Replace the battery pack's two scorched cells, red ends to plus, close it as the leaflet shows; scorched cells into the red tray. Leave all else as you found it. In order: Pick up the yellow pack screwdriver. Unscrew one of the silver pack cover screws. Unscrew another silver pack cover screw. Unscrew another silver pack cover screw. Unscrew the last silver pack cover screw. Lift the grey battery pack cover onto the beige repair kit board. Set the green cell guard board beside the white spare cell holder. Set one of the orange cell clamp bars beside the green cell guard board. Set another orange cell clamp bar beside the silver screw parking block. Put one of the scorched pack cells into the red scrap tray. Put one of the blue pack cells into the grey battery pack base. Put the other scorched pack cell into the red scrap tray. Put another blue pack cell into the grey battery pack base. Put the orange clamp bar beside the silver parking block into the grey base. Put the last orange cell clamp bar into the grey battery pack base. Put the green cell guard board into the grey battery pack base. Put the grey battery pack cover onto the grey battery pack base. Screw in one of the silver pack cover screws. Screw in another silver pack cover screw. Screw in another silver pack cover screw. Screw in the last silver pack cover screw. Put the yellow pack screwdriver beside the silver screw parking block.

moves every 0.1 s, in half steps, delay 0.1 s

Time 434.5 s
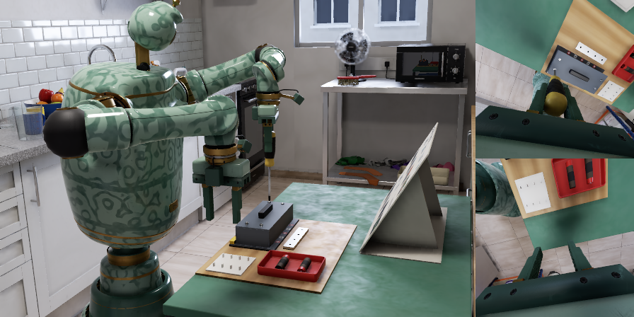C515 R492605519500600500592500461050e426549489 L523593626500600500493500400029e526532699

L498500498502384502500
L498498498502394502500
L498498500502438500500
L498500500500480500500
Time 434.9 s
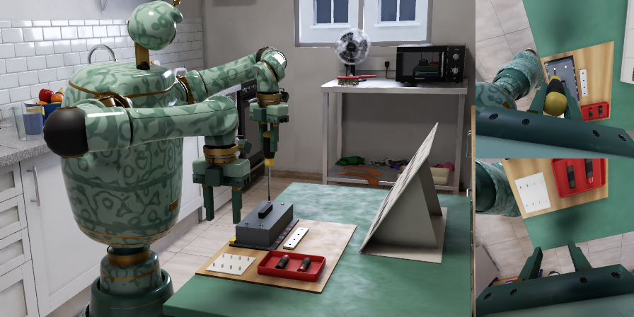C515 R492605519500600500592500461050e426549489 L523593625500600500571501430029e527535698

hold
L500498502
L500498502
L500504502
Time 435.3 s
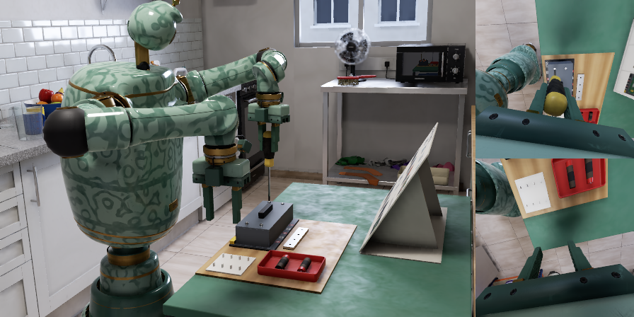C515 R492605519500600500592500461050e426549489 L523593625500600500577500437029e527535698

L500508500
L500508500500522500500
L500504502498568498500
L500502502498602498500
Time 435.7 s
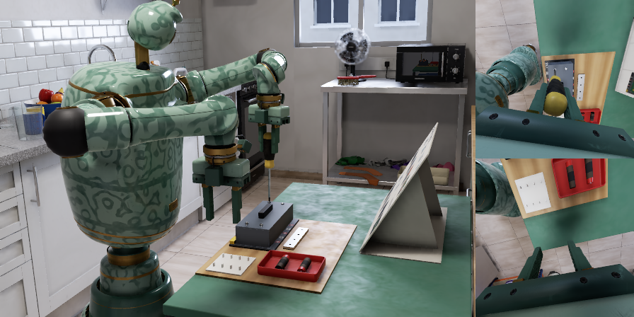C515 R492605519500600500592500461050e426549489 L523594625499600501573501432029e528536698

L500502502498616498500
L499502504498618498500e493482503
L499502504497618497500
L499502504498616498500
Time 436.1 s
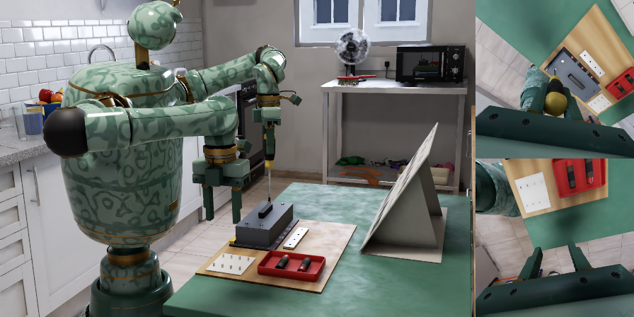C515 R492605519500600500592500461050e426549489 L523594626500600500499500400029e526533699

L502502502498616498500
L502502502498616498500
L501502504498618498500
L502502502499618496500
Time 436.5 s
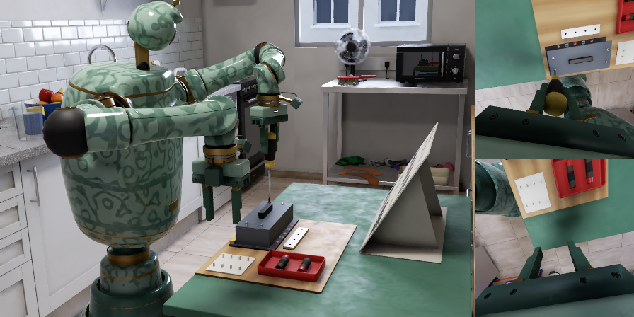C515 R492605519500600500592500461050e426549489 L523594626499600499422499438029e526531699

L502502502499616496500e495486495
L502502502499616496500
L502502500499616496500
L502502500499616496500
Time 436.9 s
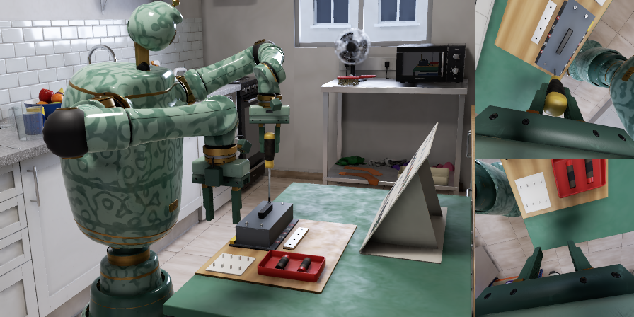C515 R492605519500600500592500461050e426549489 L523594626499600498403499522029e525529700

L502502500499616496500
L502502500499616496500
L500502498499616496500
L500502498499618496500e496486489
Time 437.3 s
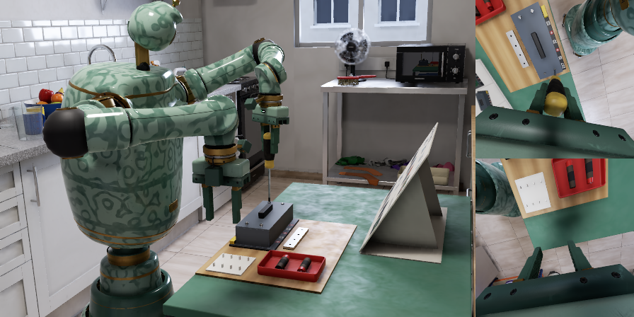C515 R492605519500600500592500461050e426549489 L523594626498600499456500590029e524528699

L500502500499618496500
L500502500499616496500
L500502500499616496500
L500500500498594498500
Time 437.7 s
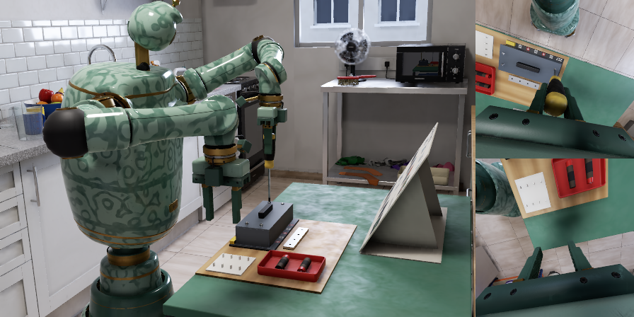C515 R492605519500600500592500461050e426549489 L523594626498600500542501591029e524526698

L500494500500548498500
L500490502500512498500
L500490502500466498500
L500494502502416500500
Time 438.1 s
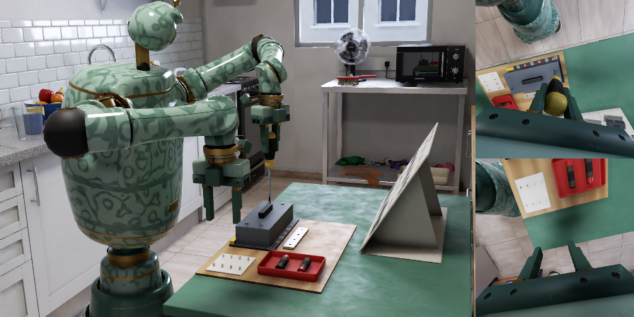C515 R492605519500600500592500461050e426549489 L523593626498600500576501565029e524525698

L500498502502390502500
L500500500501386504500
L500500502501384504500e500502500
L500498502502384502500
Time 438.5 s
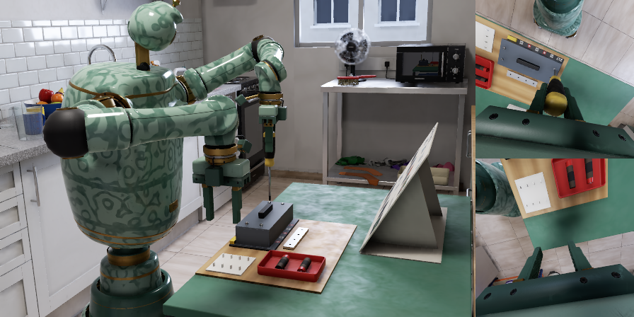C515 R492605519500600500592500461050e426549489 L524593626498600500512500599029e524526698

L498498502502384500500
L498500502502384502500
L498500502502384502500
L498498502502384502500
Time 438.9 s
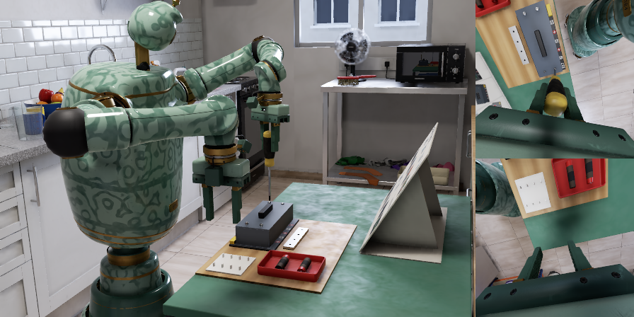C515 R492605519500600500592500461050e426549489 L523593626499600499431500572029e524527699

L498498502502384502500
L498498502502382502500
L498498500503382503500
L498500500503384503500
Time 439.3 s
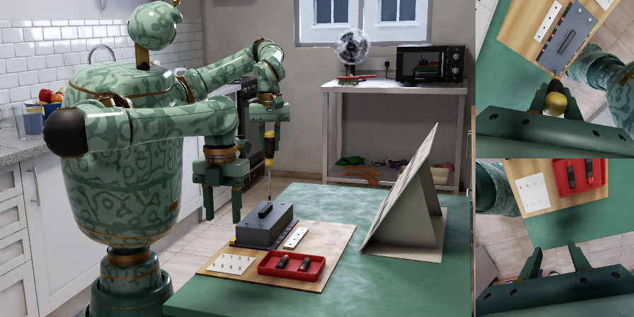C515 R492605519500600500592500461050e426549489 L523593626500600499400500491029e524528700

L498500500502384502500
L498498500502384502500
L498498500502384502500
L496500499502384502500
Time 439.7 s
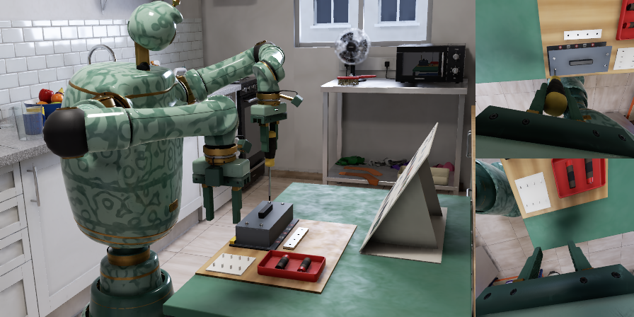C515 R492605519500600500592500461050e426549489 L523593626500600499444499417029e525530699

L498500500503384503500e502502492
L498498498503382503500
L498498498503382503500
L498500498502386502500
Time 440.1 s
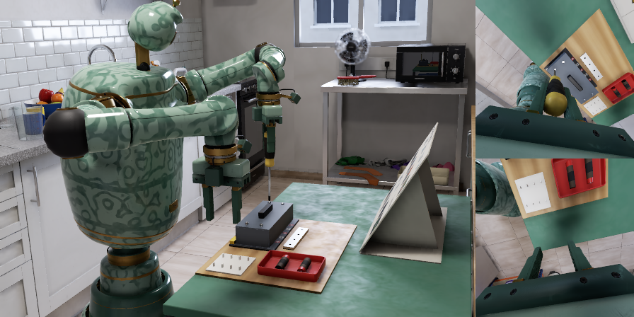C515 R492605519500600500592500461050e426549489 L523593626500600500529500404029e526532698

L500500500502420500500
L500498500502466500500
hold
hold
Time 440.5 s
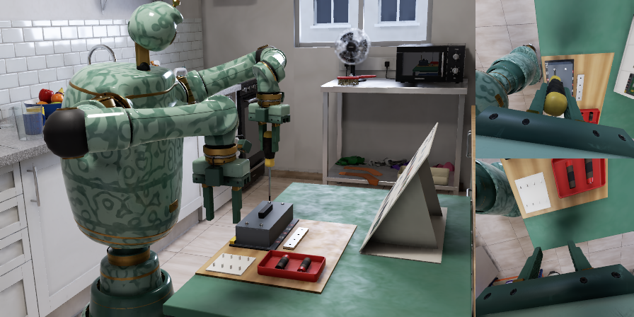C515 R492605519500600500592500461050e426549489 L523593625500600501577501437029e527533698

hold
L498502502
L498508502
L500510500498504500500
L500506500498544500500
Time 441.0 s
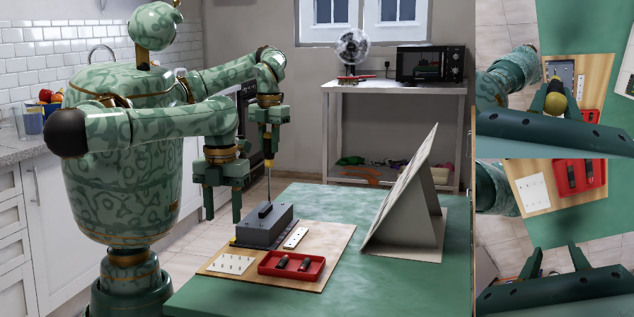C515 R492605519500600500592500461050e426549489 L523594625500600501577501437029e527534698

L500502502498590498500
L500502502497612497500
L499502504497616497500
L499502504497618497500
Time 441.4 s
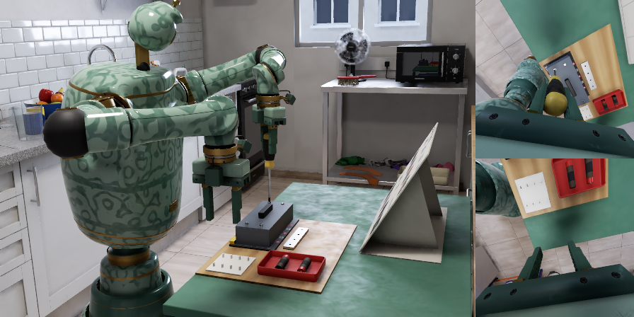C515 R492605519500600500592500461050e426549489 L523594626500600500532500405029e527533698

L500502502498618498500e496488501
L502502502498618498500
L502502502498616498500
L502502502498590498500
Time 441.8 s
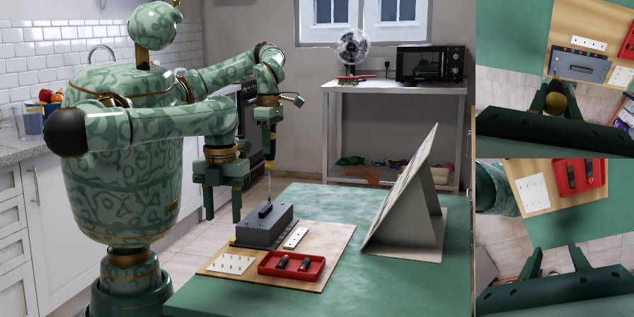C515 R492605519500600500592500461050e426549489 L523594626500600499447499415029e526531699

L500502502498558498500
L500498500500474500500
hold
L500500500
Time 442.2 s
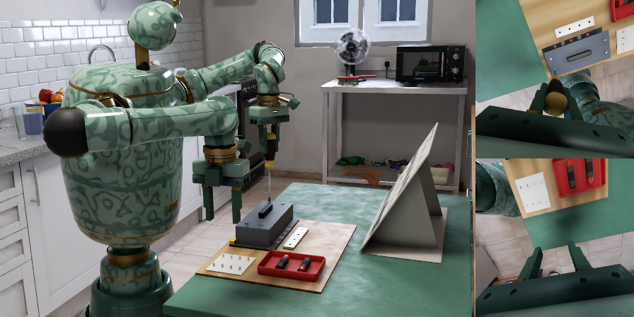C515 R492605519500600500592500461050e426549489 L523594626500600499424499435029e525530699

hold
hold
L500500500498546500500
L500502500498584498500
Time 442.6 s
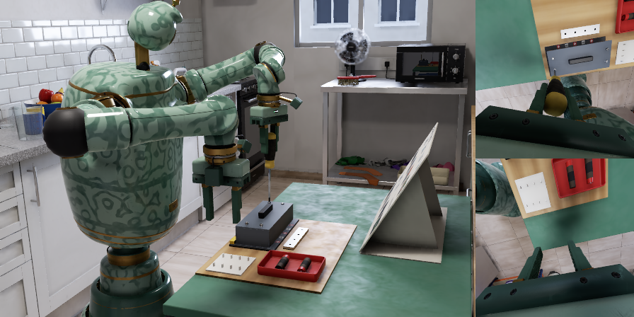C515 R492605519500600500592500461050e426549489 L523594626500600499428499430029e526531699

L500502502498562498500
hold
hold
hold
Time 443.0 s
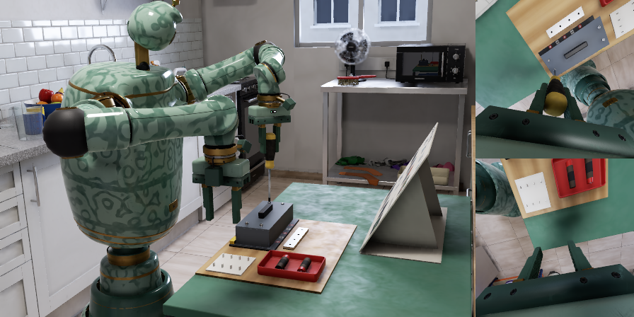C515 R492605519500600500592500461050e426549489 L523594626499600498407499464029e525530700

L500502500502490500500
L500500500502478500500
L500490502500482500500
L498478500500486500500
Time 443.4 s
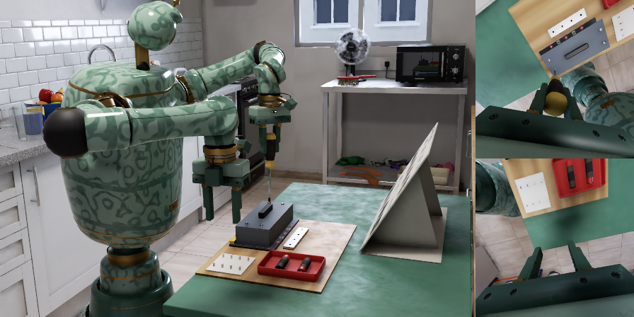C515 R492605519500600500592500461050e426549489 L523594626499600499410499457029e525530699

L490468488502452498500
L482466470504412499500
L475478445504394501500
L467492425502390502500
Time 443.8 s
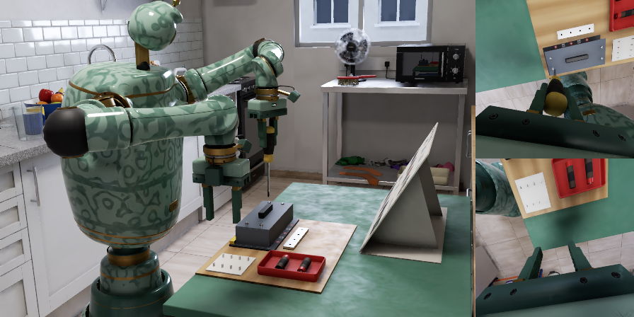C515 R492605519500600500592500461050e426549489 L521589623501600500432500426029e525527696

L463500414502390502500
L463500414502390500500
L463498414500388500500
L465498415500388500500
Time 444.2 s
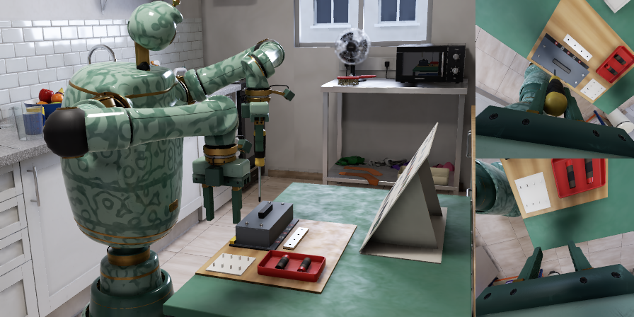C515 R492605519500600500592500461050e426549489 L514588605501600502510502400029e526528676

L465500417500390502500
L468504421500390502500
L479518444500390500500
L488528471500396500500
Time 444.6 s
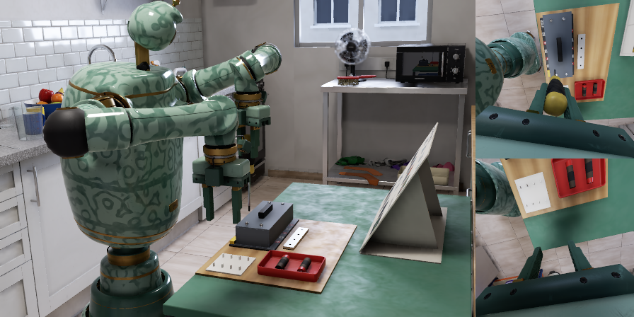C515 R492605519500600500592500461050e426549489 L507588587500600502581501441029e523530658

L496520491500436502500
L500506498500478502500
L500500500
hold
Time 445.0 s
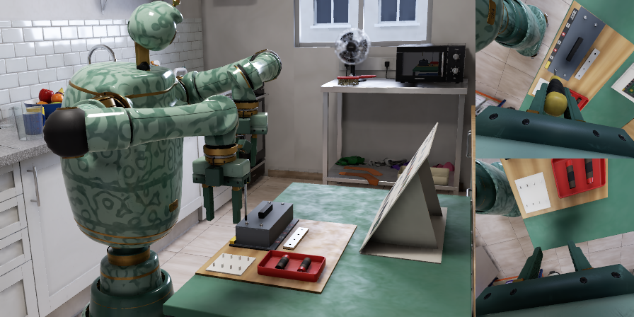C515 R492605519500600500592500461050e426549489 L505592583499600501599501487029e523535653

hold
L502504498
L503508495500508500500
L503508497498544498500
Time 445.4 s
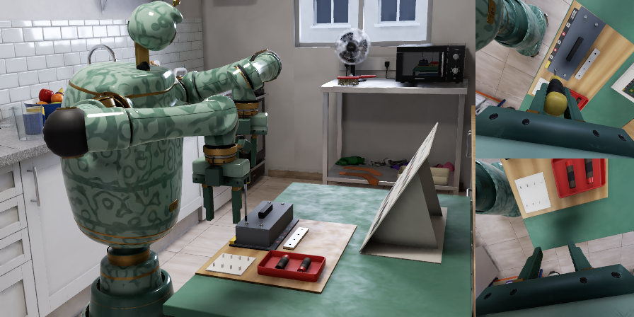C515 R492605519500600500592500461050e426549489 L505593583500600501599501487029e523535653

L500506500497584497500
L500504500497602497500
L500502500496606499500
L500502500496608499500
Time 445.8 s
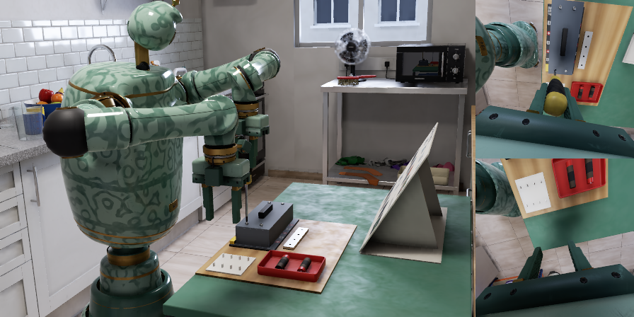C515 R492605519500600500592500461050e426549489 L505593583500600502579501439029e522533653

L498502502497608497500
L498502502497606497500
L500502502496606499500
L500502502498606500500
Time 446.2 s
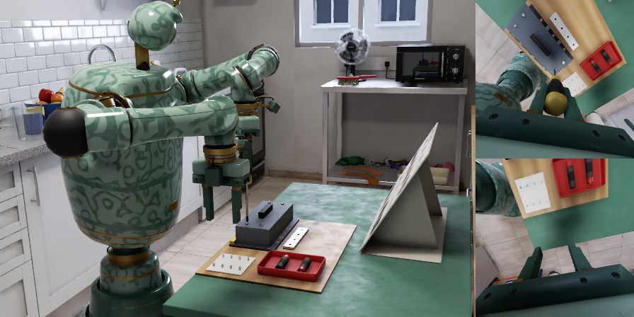C515 R492605519500600500592500461050e426549489 L505593583502600501511501401029e522531653

L500500502498606500500
L502498502498606498500
L502500502498606498500
L502502500498606498500
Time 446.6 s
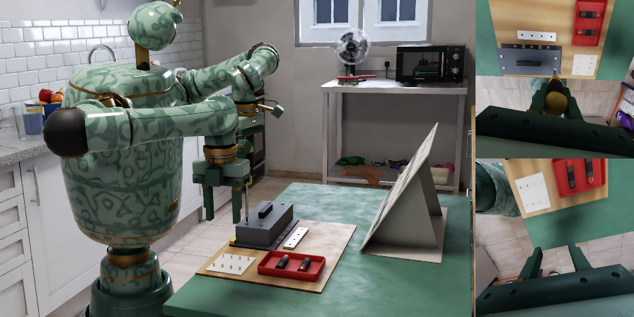C515 R492605519500600500592500461050e426549489 L506593583501600500436500423029e522529654

L502502500498604498500
L502500502498604498500
L500500502498606498500
L500500500498606498500
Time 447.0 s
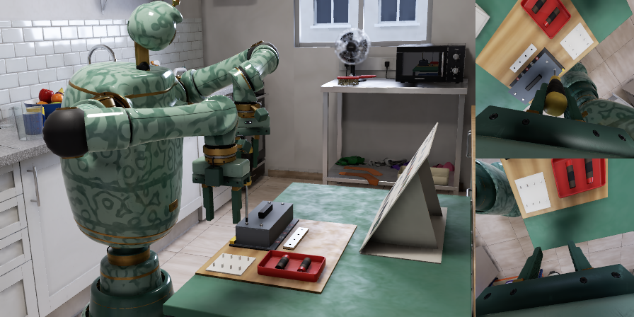C515 R492605519500600500592500461050e426549489 L506594583499600499400499493029e521529655

L500502500498604498500
L500502500498604498500
L500502500498606498500
L500502500498606498500
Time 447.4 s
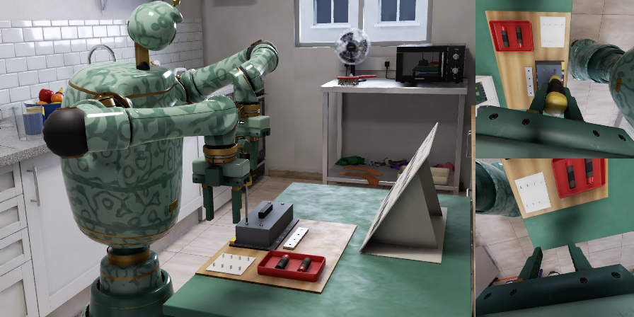C515 R492605519500600500592500461050e426549489 L506594583499600499426500567029e521528655

L500502500498604498500
L500502500498604498500
L500502500498606498500
L500502500498606498500
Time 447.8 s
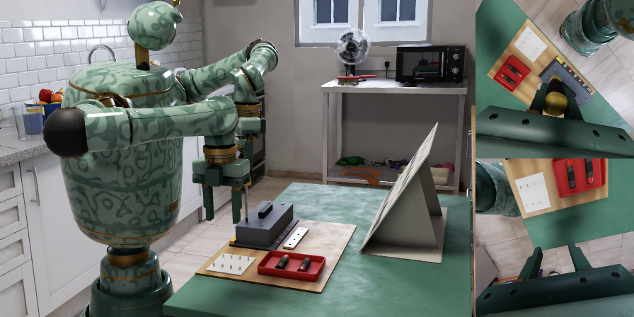C515 R492605519500600500592500461050e426549489 L506594583499600500497500600029e520527654

L500502500498604498500
L498502500498604498500
L498502500498598498500
L500502500498562498500
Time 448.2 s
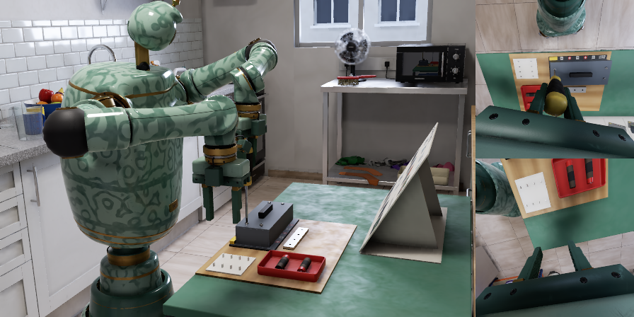C515 R492605519500600500592500461050e426549489 L506594583499600501570500572029e520527653

hold
hold
hold
L500496500
L500492500500492498500
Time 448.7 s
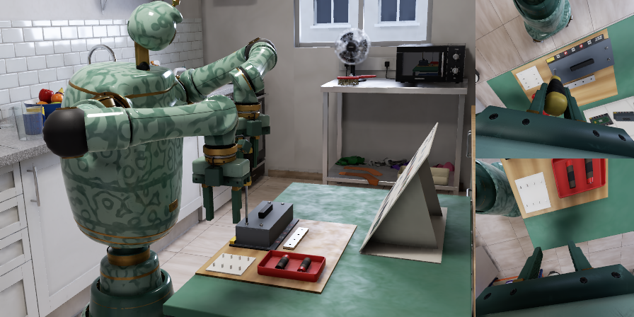C515 R492605519500600500592500461050e426549489 L506594583499600501586501550029e520526653

L500492502502450500500
L500496502502406502500
L500498502502386502500
L500498502502384502500
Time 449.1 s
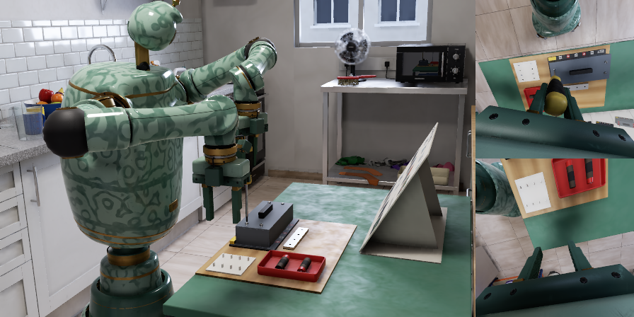C515 R492605519500600500592500461050e426549489 L506593583499600501562500578029e520526653

L500498502502384502500
L500498502502384500500
L500498502502384500500
L500498502502384502500
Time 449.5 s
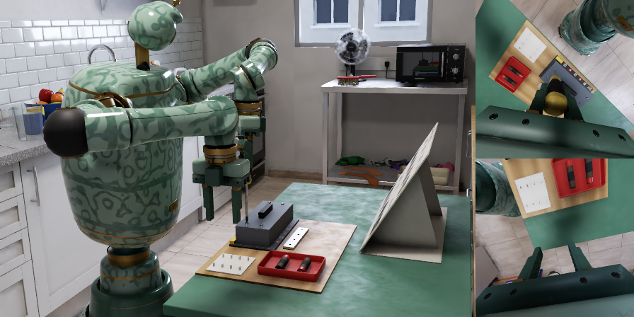C515 R492605519500600500592500461050e426549489 L506593583499600500479500598029e520526654

L500500502502384502500
L498500502502384502500
L498498502502384500500e504510499
L498498502502382500500
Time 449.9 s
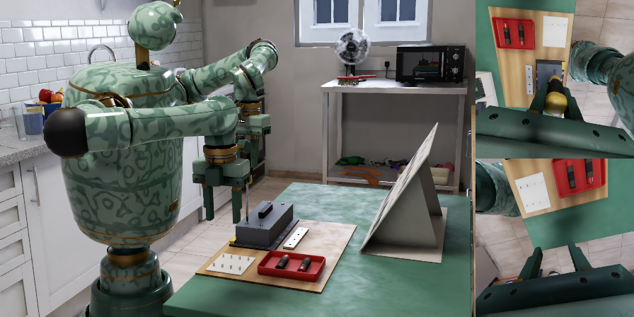C515 R492605519500600500592500461050e426549489 L506593583499600499411500545029e521527655

L498500502502384502500
L498500502502384502500
L498498500502382500500
L496498499502384500500
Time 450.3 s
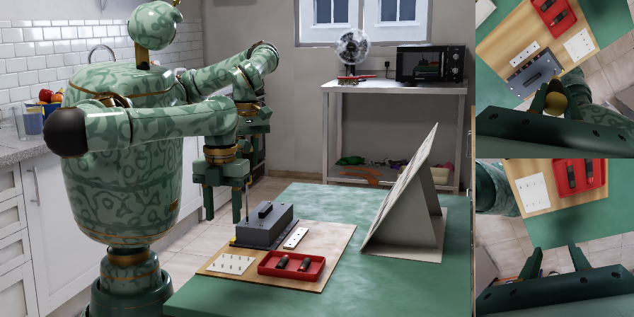C515 R492605519500600500592500461050e426549489 L506593583500600499409500459029e522529655

L496498499502384502500
L498500500502384502500
L498500500503384503500
L498498500503382503500
